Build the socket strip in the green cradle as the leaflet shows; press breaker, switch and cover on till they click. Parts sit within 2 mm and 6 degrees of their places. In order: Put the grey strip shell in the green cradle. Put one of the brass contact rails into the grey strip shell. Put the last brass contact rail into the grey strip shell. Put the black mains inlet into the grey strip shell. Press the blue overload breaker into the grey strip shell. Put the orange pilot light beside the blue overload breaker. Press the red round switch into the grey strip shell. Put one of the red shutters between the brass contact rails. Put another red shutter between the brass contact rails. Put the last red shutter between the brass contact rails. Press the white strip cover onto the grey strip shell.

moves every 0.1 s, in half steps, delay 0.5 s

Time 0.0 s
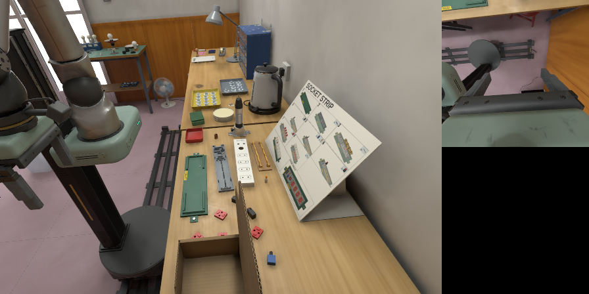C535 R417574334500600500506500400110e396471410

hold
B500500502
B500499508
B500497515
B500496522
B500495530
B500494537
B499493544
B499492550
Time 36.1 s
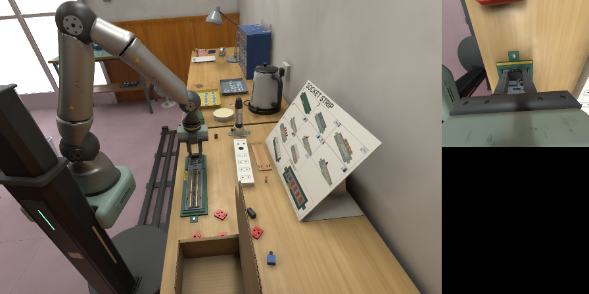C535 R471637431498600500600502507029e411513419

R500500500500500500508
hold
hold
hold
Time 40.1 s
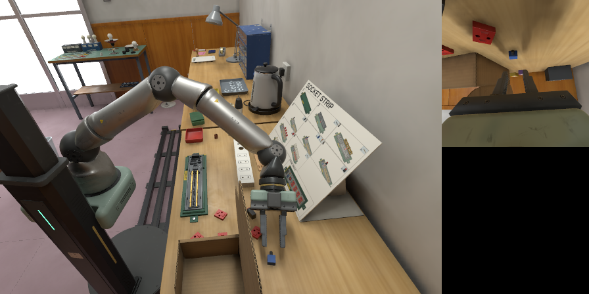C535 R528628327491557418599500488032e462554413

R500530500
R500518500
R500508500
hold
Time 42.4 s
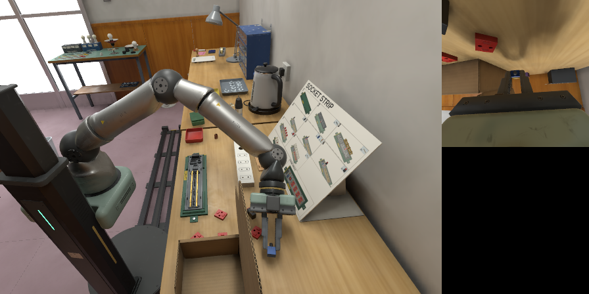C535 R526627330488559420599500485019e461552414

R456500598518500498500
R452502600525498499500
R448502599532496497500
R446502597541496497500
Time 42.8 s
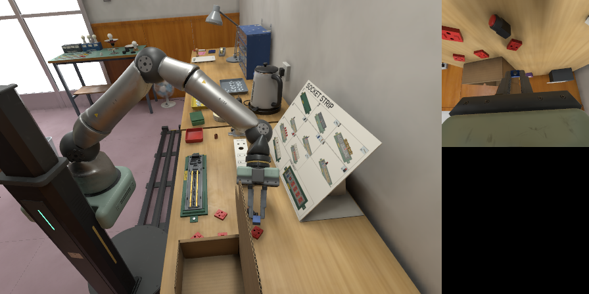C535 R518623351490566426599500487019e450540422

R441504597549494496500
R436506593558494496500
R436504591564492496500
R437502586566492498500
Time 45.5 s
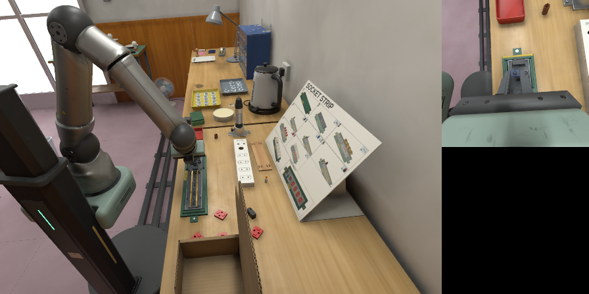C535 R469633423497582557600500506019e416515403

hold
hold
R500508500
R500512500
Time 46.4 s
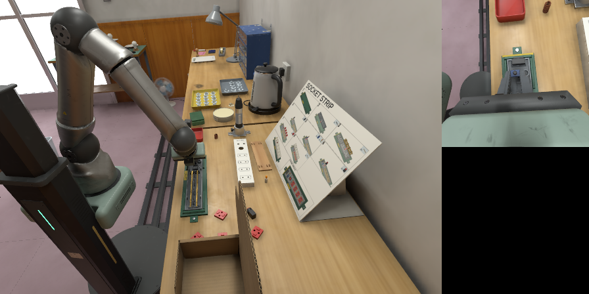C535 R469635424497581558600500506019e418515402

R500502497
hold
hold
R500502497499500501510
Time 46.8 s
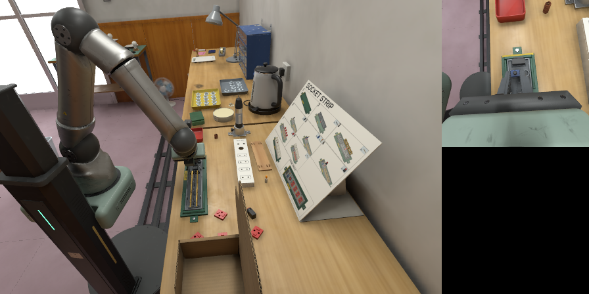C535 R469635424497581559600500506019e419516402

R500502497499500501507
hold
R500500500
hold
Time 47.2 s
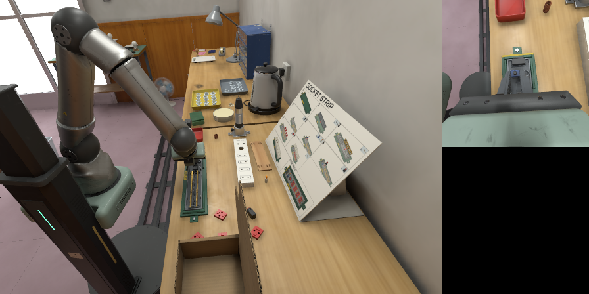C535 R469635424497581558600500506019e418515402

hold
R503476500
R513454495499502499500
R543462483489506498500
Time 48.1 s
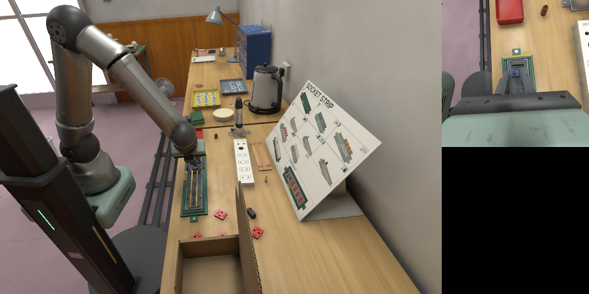C535 R472629422498583556600500505026e414514404

R594502459475516501500
R596504460475516501500
R596504460475514504500
R596504460475514504500
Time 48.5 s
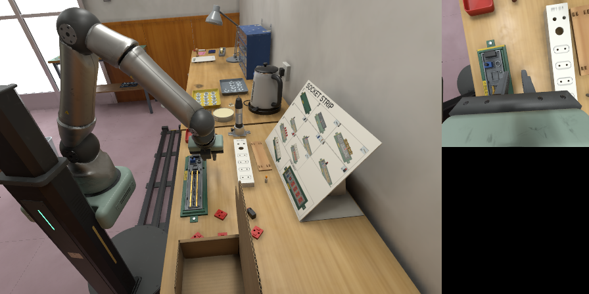C535 R490628415501591542600501496026e421517405

R592504462475514504500
R585504464478512504500
R563510473483510504500
R536510484490506502500
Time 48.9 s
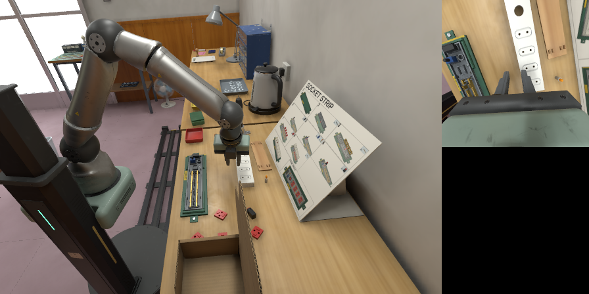C535 R514628405503598521599500483026e438527410

R515506492
hold
R500500500
hold
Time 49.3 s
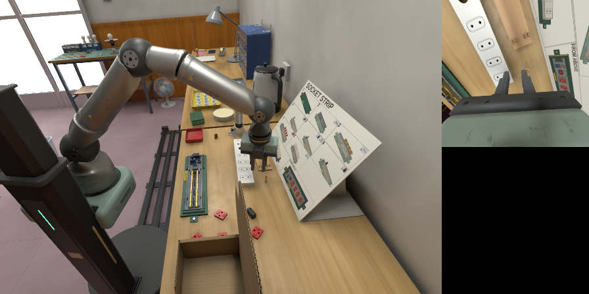C535 R533629397500600504597501474026e451540414

hold
hold
hold
R499514501499510501500
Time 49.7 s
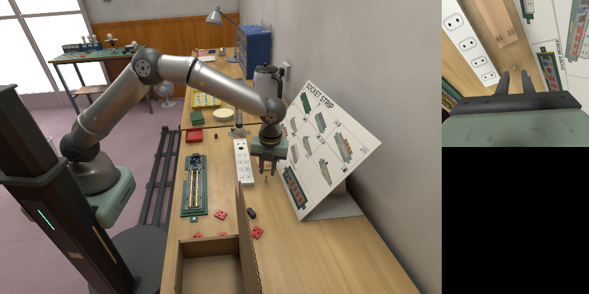C535 R536630395500600501596500472026e453542414

R499528501497516500500
R500534503499512499500
R500530500500508500500
R500524497
R501514499
R500506500
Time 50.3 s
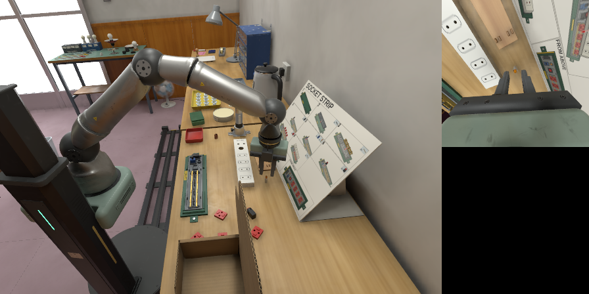C535 R536633396500600500594500466026e454543415

hold
hold
R500500500500500500482
hold
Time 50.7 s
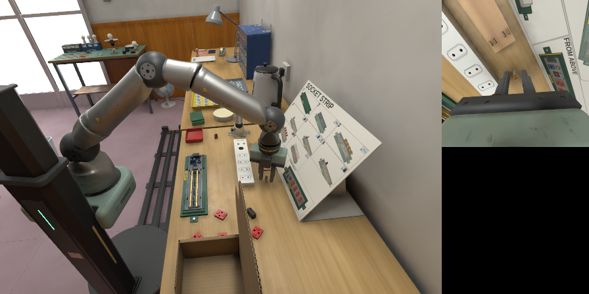C535 R536638396500600500593500463026e455544415

hold
hold
R500500500500500500497
R500500500500500500504
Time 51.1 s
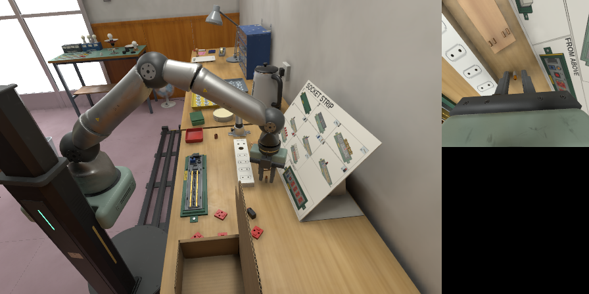C535 R536639396500600500593500463020e455545415

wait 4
R496476502500502500500
R487450505500506500500
R463440517500518500500
R438448530500534500500
R420466540500542500500
R413488542500546500500
R409498544499550501500
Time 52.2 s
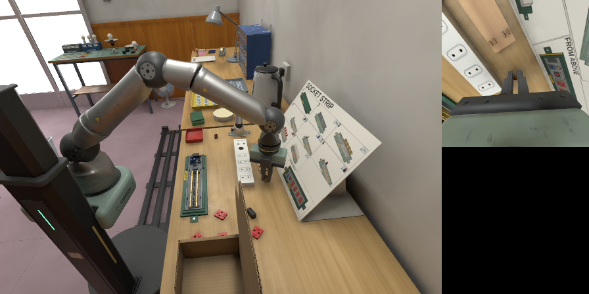C535 R535635396500600500592500462009e453542415

R409500544500550503500
R409500544501548501500
R409500544500548500500
R409500544499550501500
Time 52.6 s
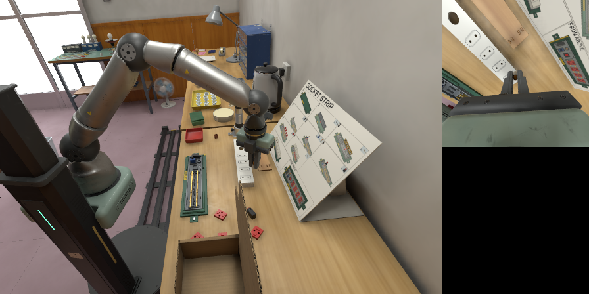C535 R521626403501600500579499439009e438528422

R410502542500550503500
R414510541501546501500
R422518537500542500500
R449524524500528500500
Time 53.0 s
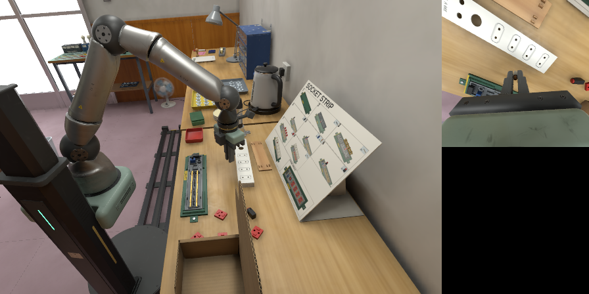C535 R500626413501600500550500413009e422519426

R476526511500512500500
R493518505
hold
hold
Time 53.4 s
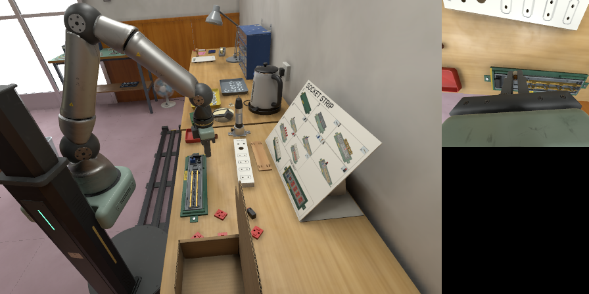C535 R481627422500600500515500401009e408513426

hold
R500500500500502500500
hold
hold
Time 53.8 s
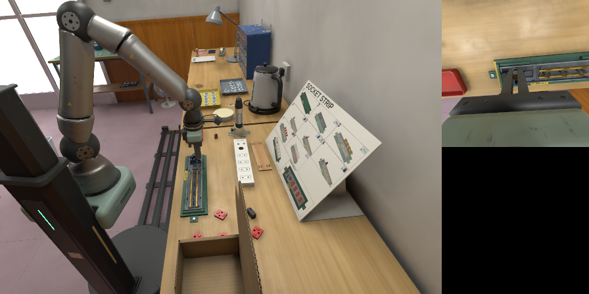C535 R475632425500600500506500400009e408513427

R500508500501498501500
R500516500
R500516500
R500512500
R500510500
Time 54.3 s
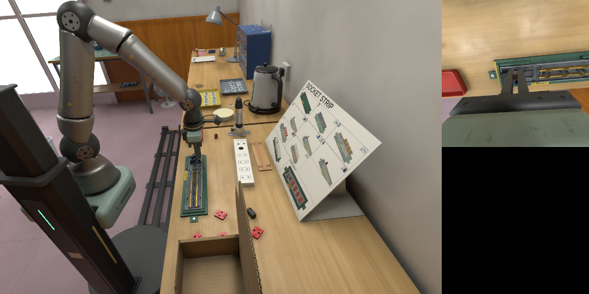C535 R475632425500600500505500400009e408513427

R500508500
R500504500
R500502500
hold
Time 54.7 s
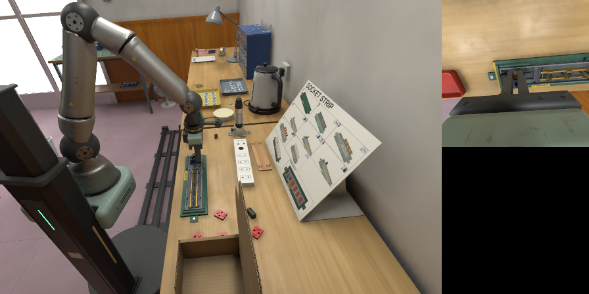C535 R475635425500600500506500400009e410514428

hold
R500500500500500500510
R500500500500500500508
hold
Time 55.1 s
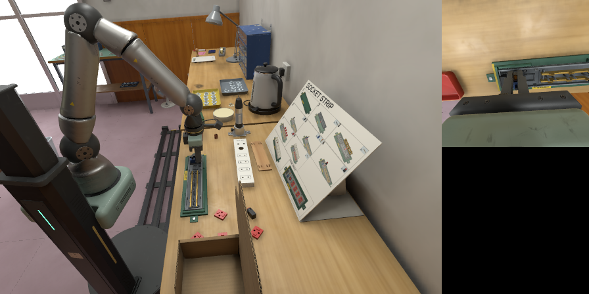C535 R475636425500600500506500400009e411514429

hold
hold
hold
R500474500
R505450494500504497515
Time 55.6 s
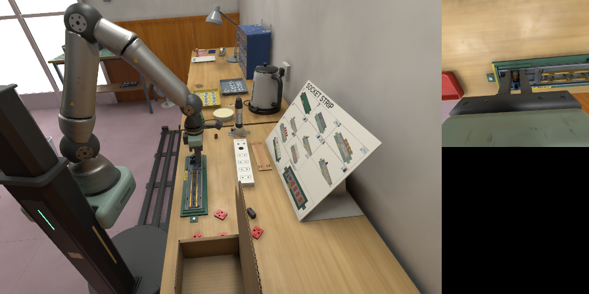C535 R475636425500600500506500400017e411514429

R525452466498518487500
R550468440499534477500
R563484422497544470500
R567494412494548468500
R567500409490548466500
R567500409486548468500
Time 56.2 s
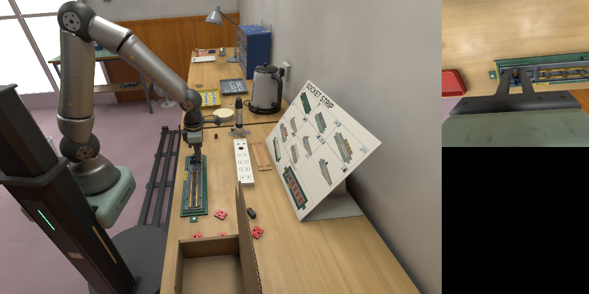C535 R477629423502600500503500400032e406512425

R567498409484548470500
R565498405482548470500
R564498404477550471500
R562498408475548474500
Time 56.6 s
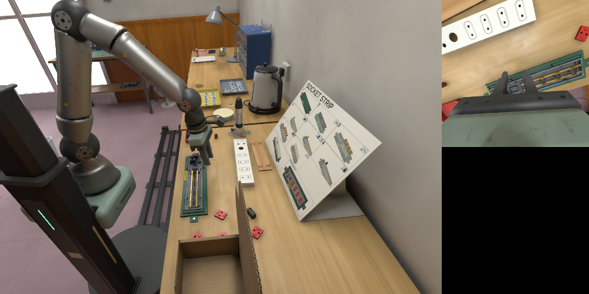C535 R491626405523597493469500405032e408513425

R558500410474546479500
R553506416474544481500
R537514442480530487500
R520518469488516492500
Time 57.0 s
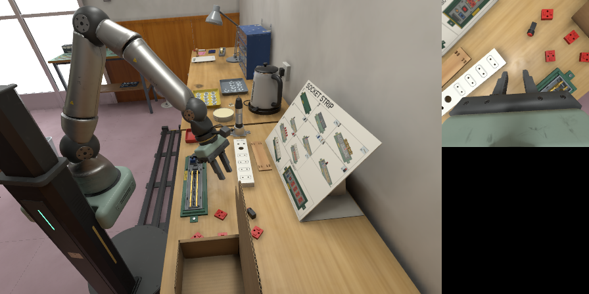C535 R505626384538587469437500423032e421521437

R508514485
hold
hold
hold
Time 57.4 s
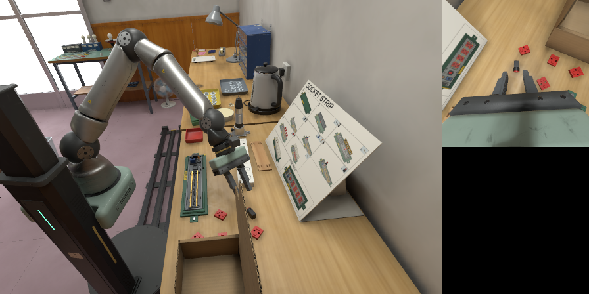C535 R517626366535574442414499448032e438541452

hold
hold
hold
R499516499
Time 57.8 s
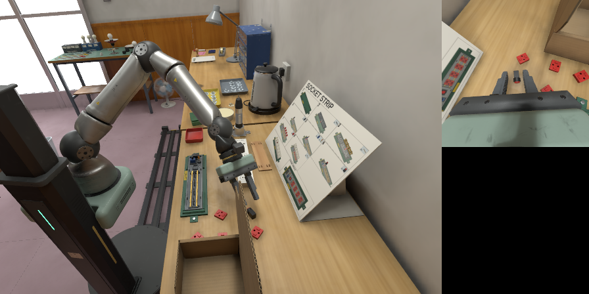C535 R519628363534571438412500452032e441544454

R497534497500498500500
R499542499
R500540500
R500532500
R500518500
R500508500
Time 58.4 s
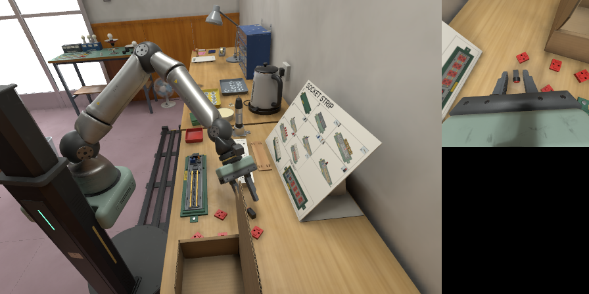C535 R518631363534571438412500452032e441545454

hold
hold
R500500500500500500480
hold
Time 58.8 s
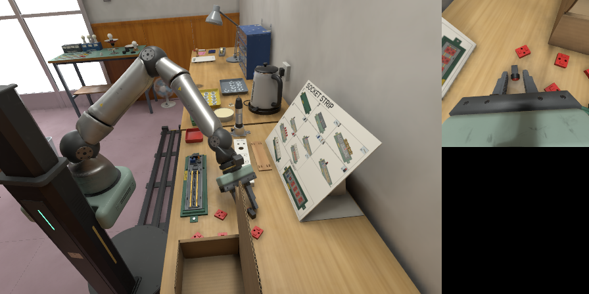C535 R518639363534571438413500451032e445548453

hold
hold
hold
R500500500500500500490
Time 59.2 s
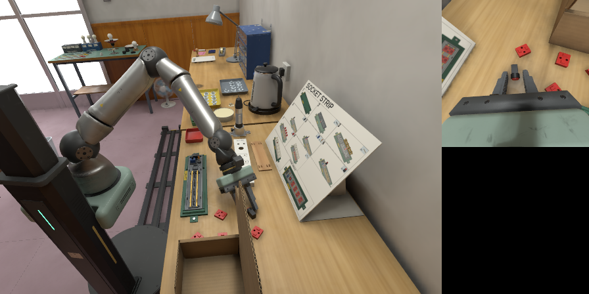C535 R518639362534571438413500451031e445548453

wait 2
R496472504503500503500
R488446513509502505500
R465442536528510514500
R445456558545516522500e449426458
R434476569555518526500e455432445
R433494577561518526500e468444438
R430500580563520526500e476454435
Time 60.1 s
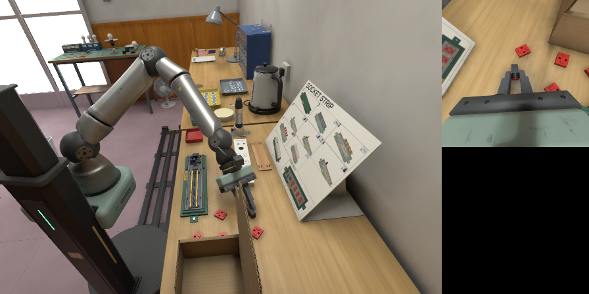C535 R518635363533572440413500451018e441544452

R430498582565520524500e479462434
R431496581566518520500e482470437
R432496584566518517500
R434492584567520515500
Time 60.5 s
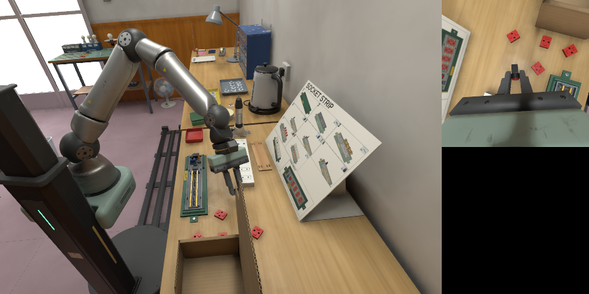C535 R506627376515593465408500462018e431529441

R436492582567520515500
R437498578566518511500
R442506572561516507500
R463516550544512505500
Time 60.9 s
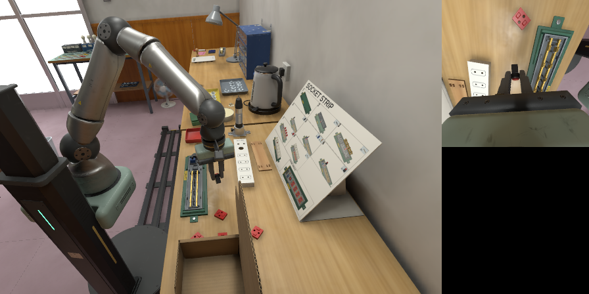C535 R490627394498599512403501476018e426521428

R483526525523508502500
R492520509
R496508502
R500502500
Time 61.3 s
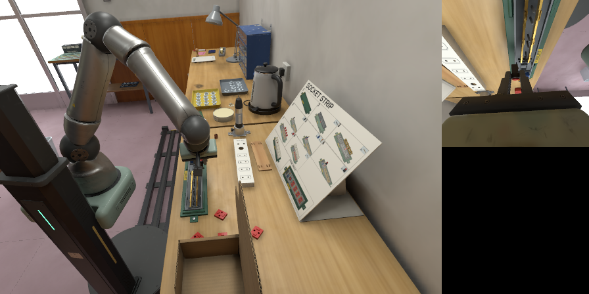C535 R476626412494581558401500490018e426520419

R500500500501500501500
R500500500
hold
hold
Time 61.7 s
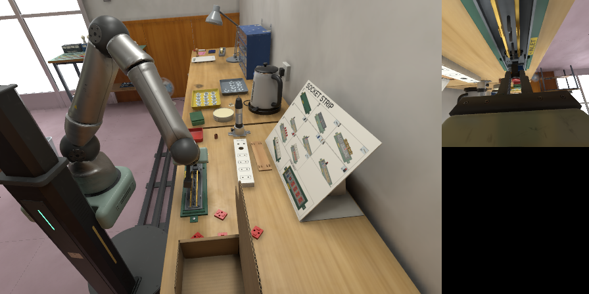C535 R472630417496571570400500495018e430522418

R499508499
R499514499499498499500
R500514500
R500512500
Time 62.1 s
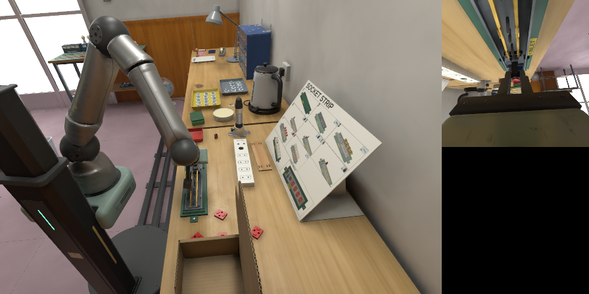C535 R472630417496571571400500495018e430522418

R501510499
R501506499
R500504500
hold
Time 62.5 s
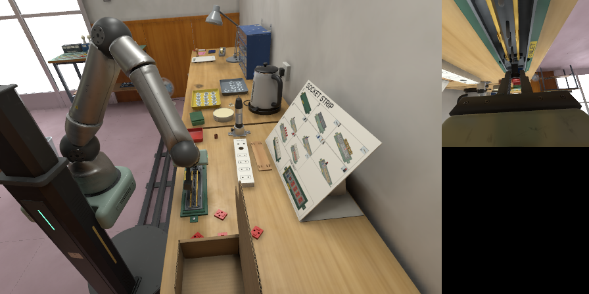C535 R472632417496571570400500494018e432523418

hold
R500506500
R500510500
R500512500
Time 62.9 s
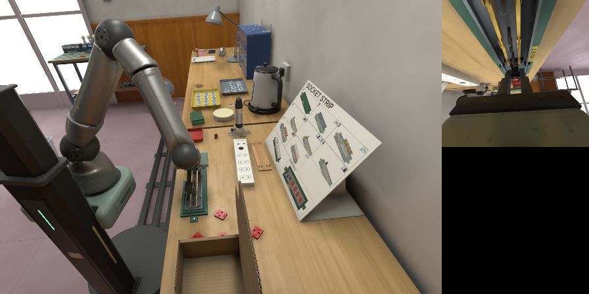C535 R472633417496571570400500494018e433524418

R500514500
R500514500
hold
R500508500
R500502500
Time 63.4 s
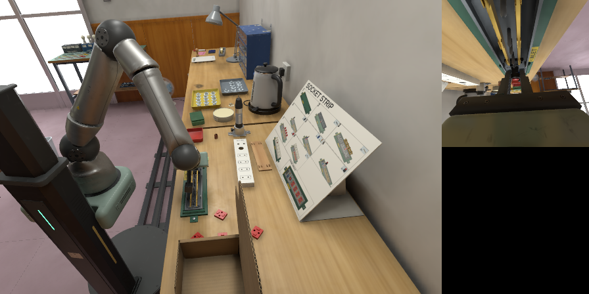C535 R472634417496570571400500494018e434524418

R500500500
hold
hold
R501500499500500500510
R501500499500500500509
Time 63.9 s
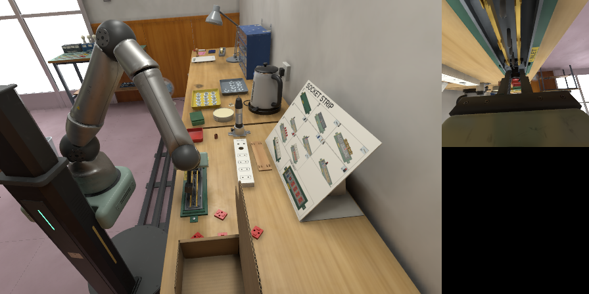C535 R472634417496571571400500494018e433524418

hold
hold
hold
hold
R504478487494494500500
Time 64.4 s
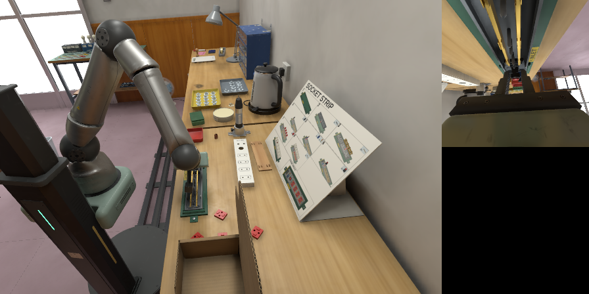C535 R472634417496570571400500494028e433524418

R510458468486484498512
R521470438474470495500
R536492411463456493500
R544502396458450486500
R543504393460448482500
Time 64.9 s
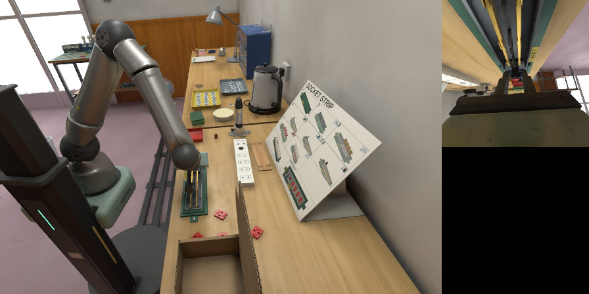C535 R473632415494572569400500492027e432523418

R545504392459448479500
R549504393462448476500
R552504396466448472500
R548506403470452470500
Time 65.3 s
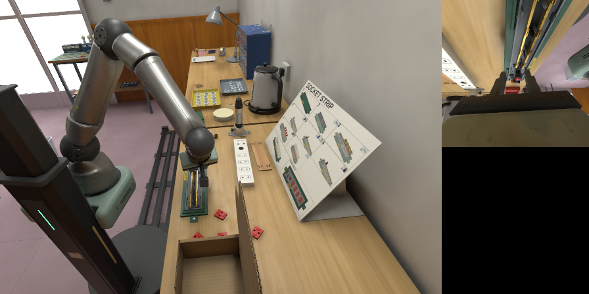C535 R480628397482587545407501462039e433524419

R536508428478464477500
R525510455485478484500
R512508478492488490500
hold
